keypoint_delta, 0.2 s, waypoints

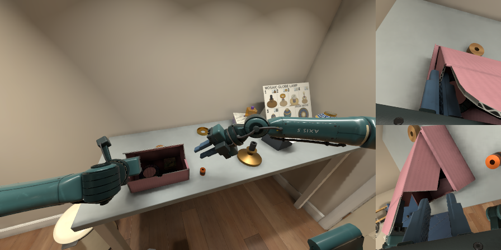R 47 330 348, -73 66 17, 65 75 -13, 24. L -218 354 320, -21 59 78, 96 -1 27, 2. Base. Head -14 31. Camera 479, 0 52 86, 100 0 0

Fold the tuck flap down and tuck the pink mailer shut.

R506495507488483488480487480 L499502504497505495506504498 B500500500
